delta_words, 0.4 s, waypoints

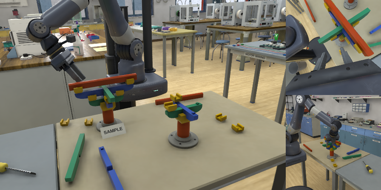R -252 249 801, 54 84 5, 10 0 -100, 46. Base. Camera 435, -2 38 93, 100 4 0

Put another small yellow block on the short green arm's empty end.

R left 32 down 87 near 28 tipaway 0 B500500500
